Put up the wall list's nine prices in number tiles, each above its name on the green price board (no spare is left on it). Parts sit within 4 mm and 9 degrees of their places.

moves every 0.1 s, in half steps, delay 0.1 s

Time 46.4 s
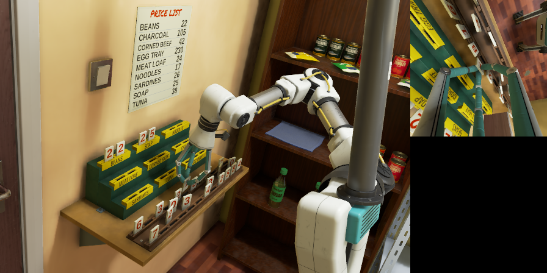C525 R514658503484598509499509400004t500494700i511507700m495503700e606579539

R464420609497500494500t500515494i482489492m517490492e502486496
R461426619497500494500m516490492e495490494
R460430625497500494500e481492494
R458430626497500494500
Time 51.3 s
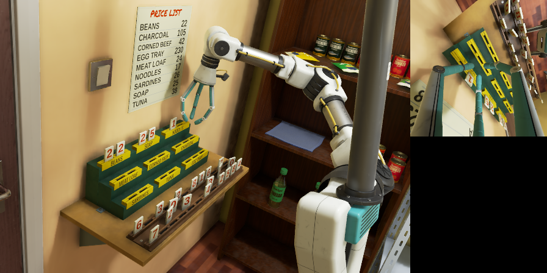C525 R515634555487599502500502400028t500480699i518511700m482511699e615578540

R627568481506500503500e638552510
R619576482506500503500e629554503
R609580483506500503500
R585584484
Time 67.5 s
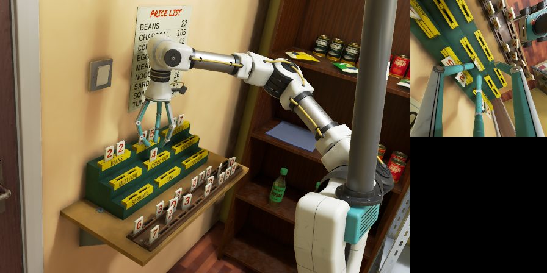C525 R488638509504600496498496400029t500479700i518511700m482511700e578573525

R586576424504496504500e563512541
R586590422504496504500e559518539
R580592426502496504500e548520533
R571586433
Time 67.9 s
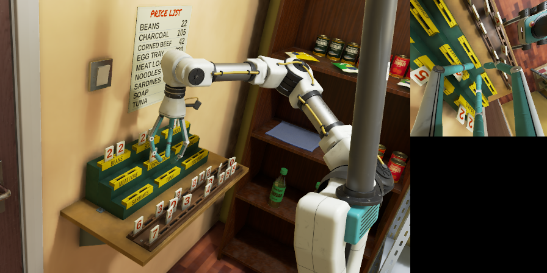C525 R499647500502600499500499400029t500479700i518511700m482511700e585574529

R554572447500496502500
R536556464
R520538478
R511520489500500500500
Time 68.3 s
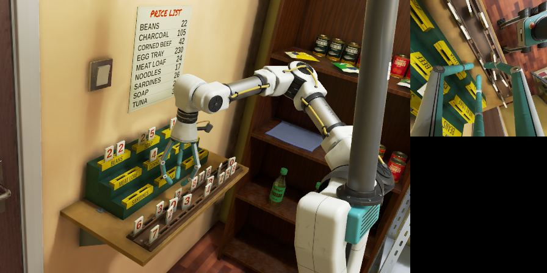C525 R508659492500600500502500400029t500479700i518511700m482511700e590576533

hold
R502502496
hold
hold
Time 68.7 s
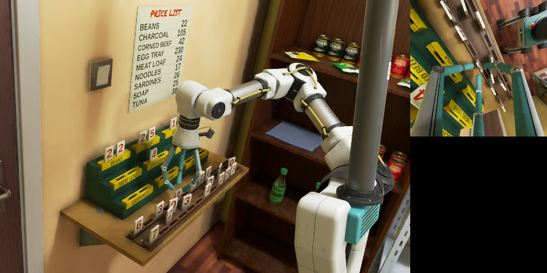C525 R509662491500600499502499400029t500479700i518511700m482511700e590578533

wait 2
R498512498500502500500t500503500i498498500m502498500
R496524498500506500500t500506500i496497500m504497500
R496530498t500506500i496497500m504497500
R498526498t500506500i495498500m504498500
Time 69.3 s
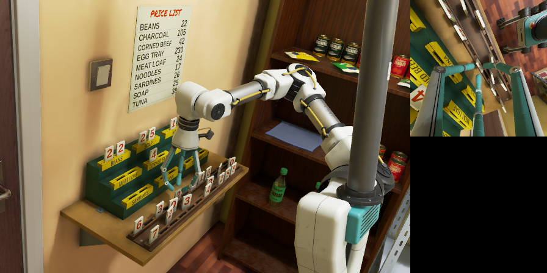C525 R509663490500600499501499400023t500482700i516509700m484509700e589579533

R500516498t500506500i495498500m504498500
R500508498t500506500i495498500m504498500
R500504498t500506500i496497500m504498500
Rt500506500i500499500m504498500
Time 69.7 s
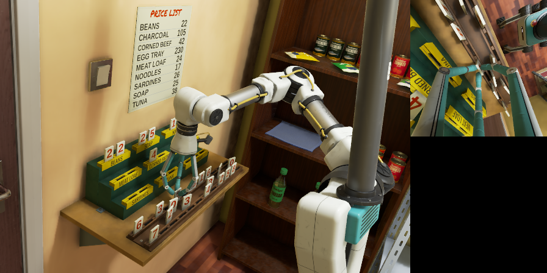C525 R509667491500600499499499400010t500491700i510506700m489506700e589580534

R502494498t500500499m504498500
R500484498t500499499m504497500
R498462502m505497500e506482495
R493440509t500503500i496498499m503499499
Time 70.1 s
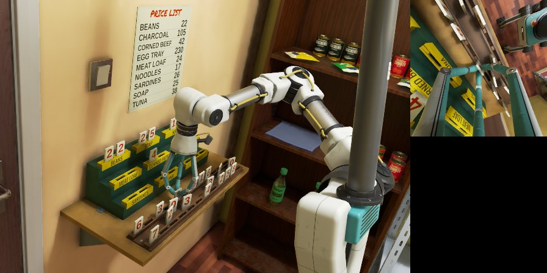C525 R509666491500600499499499400006t500492699i511506700m494503700e589580534

R481422530t500508497i489495496m508496496
R470414552500500498500t500513495i483491493m514492492
R455416580500500496500t500513495i482490492m516491492
R445422597t500512495m516491492e480488486
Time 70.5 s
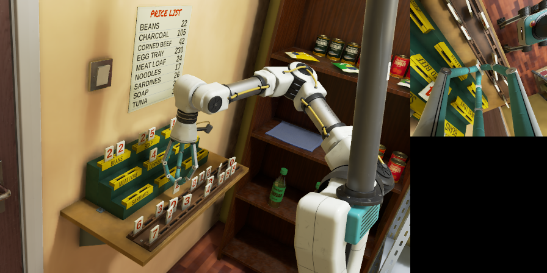C525 R507657494500600499499499400002t500495699i510505699m495502699e590576533

R440428606498500496500e470494483
R438434608500500496500e459496479
R443442599e455502479
R450458586500500498500e455504479
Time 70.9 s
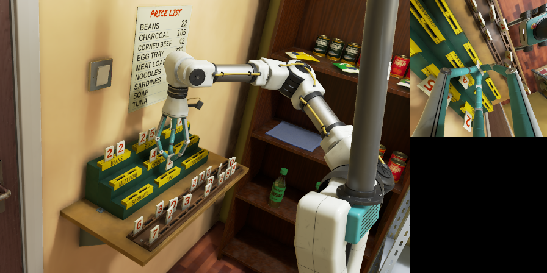C525 R498646510503600498499498400001t500495698i509505699m496502699e586575530

R465478562e468510488
R478496539
hold
R497504506502500500500
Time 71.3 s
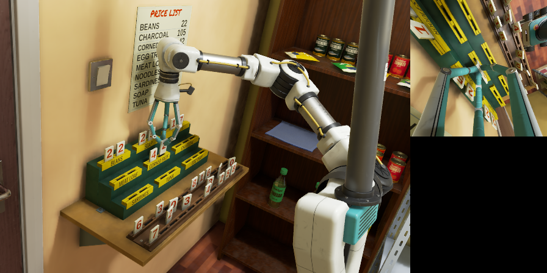C525 R491641521504600497499497400001t500495698i509505699m496502699e581575528

hold
hold
hold
hold
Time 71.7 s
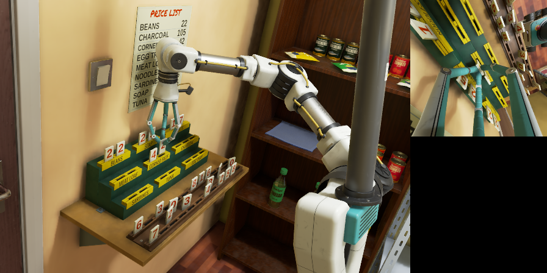C525 R491642522504600498499498400001t500495698i509505699m496502699e580576528

hold
hold
R502498496
hold
hold
R500498496
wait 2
R500502496500500498500
R500506496
R500512496502500498500
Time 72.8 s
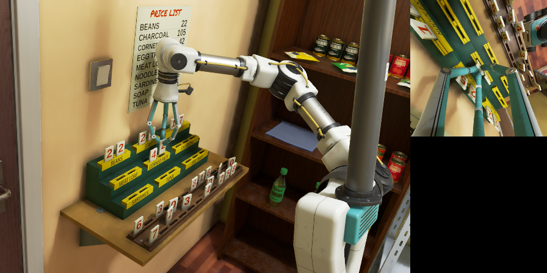C525 R491642522504600498499498400001t500495698i509505699m496502699e580576527

R500516496
R500518496
R500518496
hold
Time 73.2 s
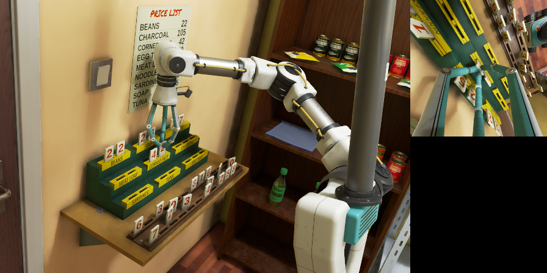C525 R491645522505600498499498400001t500495698i509505699m496502699e579577528

hold
hold
hold
R502500498t500509497i487492495m512493495
Rt500503499i495497498m504498498
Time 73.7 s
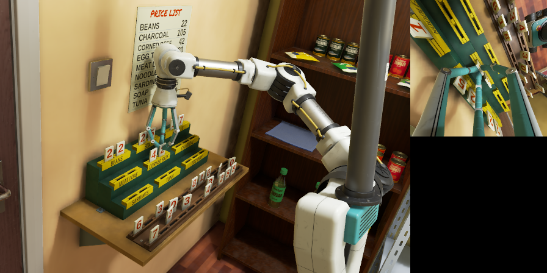C525 R491646522505600498499498400001t500495698i509505699m496502699e579578528

R502502498t500499500i501500500m499500500
R500502496t500499500i501501500m499501500
R500500496t500498500i501501500m499501500
R500496496t500498500i501501500m498501500
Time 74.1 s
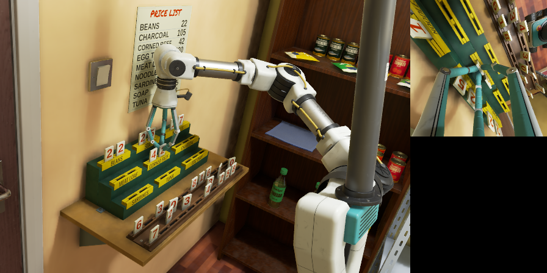C525 R491647522505600498499498400005t500493699i511507700m494503699e579578528

R500484498t500494500i504503500m494504500
R502470498t500489500i508505499m489506500
R504442498t500490501i506503500e501474488
R516428496t500494501i502501500m495503500
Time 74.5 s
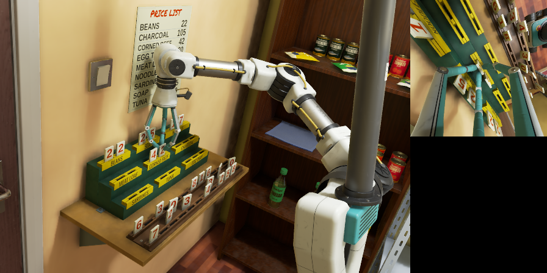C525 R491646522505600498499498400018t500486699i516510699m488507699e579578528

R548444494
R584480492500500502500t500499500
R610530495500500504500
R622564496e624524562
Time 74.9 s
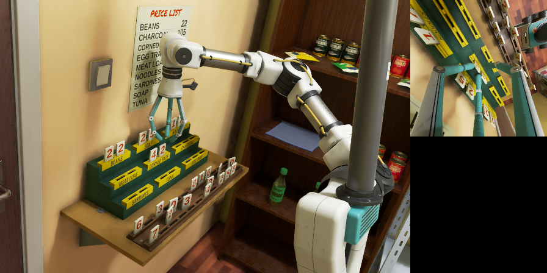C525 R498638522504600499499499400027t500480699i518511699m483510699e589574531

R624584492500500504500
R622594490500500504500
R610590489
R596580491500500504500
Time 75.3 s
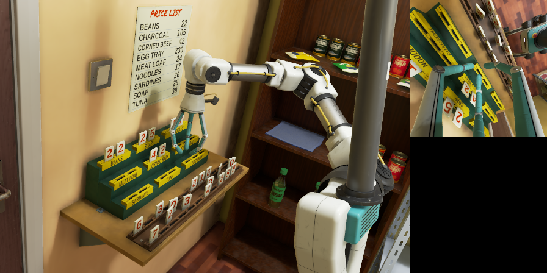C525 R516650522502600500499500400028t500480699i518511699m483510699e608579539

R568564492m499500500
R541548493
R521530494e517516506
Re506504501
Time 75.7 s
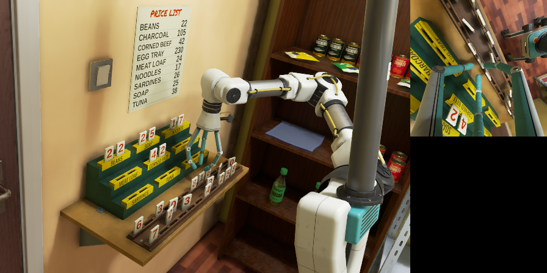C525 R526660521500600500499500400028t500480699i518511699m482510699e615584542

hold
hold
R500498498
hold
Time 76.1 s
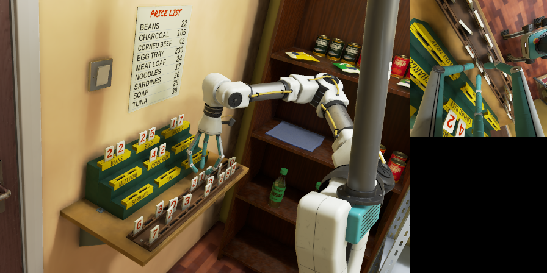C525 R527662521500600500499500400028t500480699i518511699m482510699e616584542

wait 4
R500496500
hold
hold
R500498498
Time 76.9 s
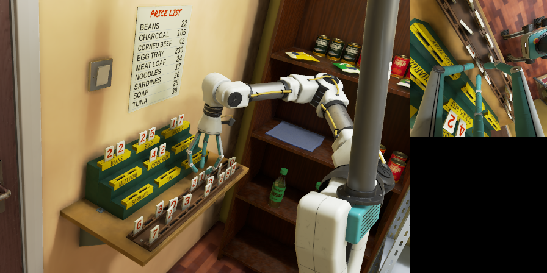C525 R527662521500600499499499400028t500480699i518511699m482510699e616584542

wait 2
R500512496t500505500i496497500m504498500
R500524496
R500530496t500505500i496497500
R500524498t500505500i496498500m504498500
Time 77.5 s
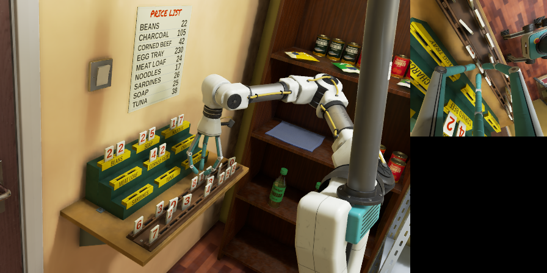C525 R527664521500600499499499400020t500485699i514508699m485508699e616584542

R500516498t500505500i496498500
R502508498t500505500i496498500m504498500
R502506496t500505500i496498500m504498500
Rt500505500i499500500
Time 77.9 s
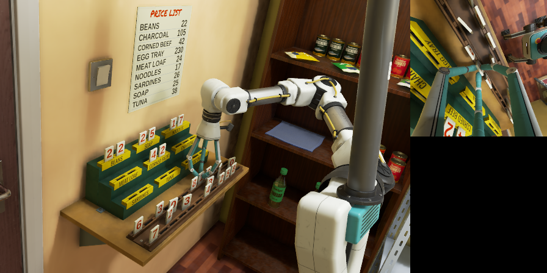C525 R527667521500600499499499400009t500491700i510506700m490506699e616586543

R500494496t500499500m504498500
R500484498
R498464500m504498500
R493444505m504498500
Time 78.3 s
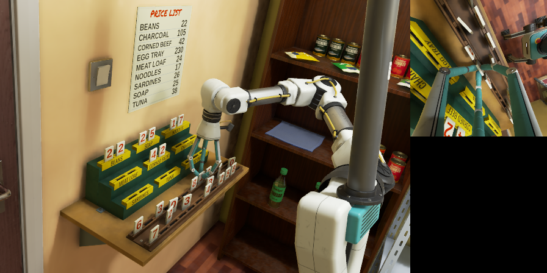C525 R527666521500600499499499400007t500490700i510506700m493504700e616586543

R478424519t500504498i495497498m504498498e485472490
R460414535500500498500t500509497i488494496m510495495e468464486
R442414555498500496500t500513495i482490492m516491492
R427418569497500494500t500512495i482490492
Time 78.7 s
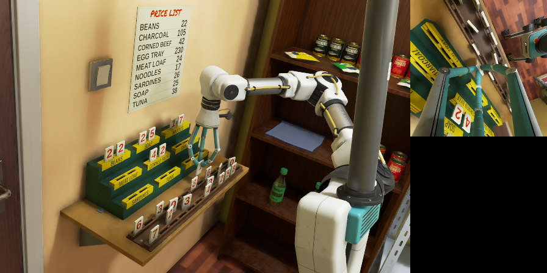C525 R522654526501600499499499400002t500494698i509505699m495502699e612581541

R418424578
R417430580500500496500t500511496e410482472
R424442573500500496500
R435454562
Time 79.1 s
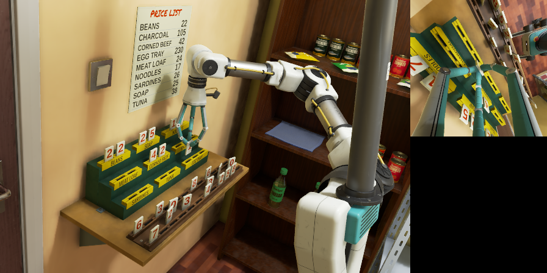C525 R510643538504600497499497400001t500494698i509505699m495502699e600578537

R455478543
R471498528
R485504514
hold
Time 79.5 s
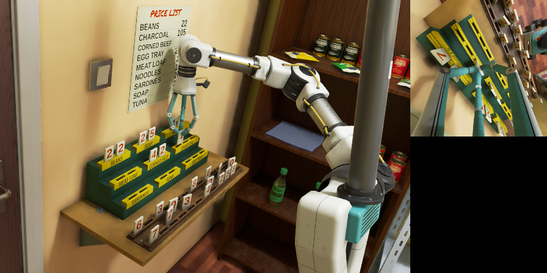C525 R504641543505600497499497400001t500494698i509505699m495502699e593578534

hold
R500500498
hold
hold
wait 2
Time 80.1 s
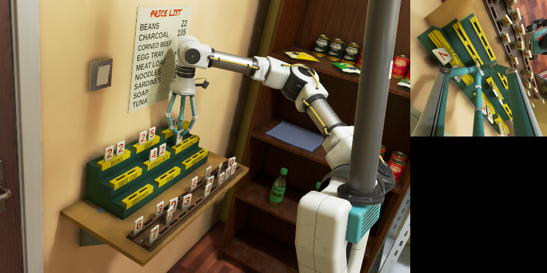C525 R504642544504600498499498400001t500494698i509505699m495502699e592578534

R502498496
hold
hold
R502496496
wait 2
R500500498494500499500
R500504500492500499500
R500512500490500499500
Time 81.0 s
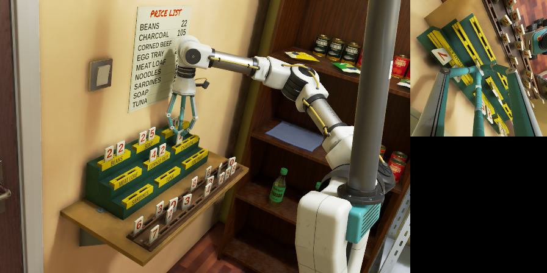C525 R504642544504600497499497400001t500494698i509505699m495502699e592578534

R500516498
R502518498
R500516496500500500500
R500512496
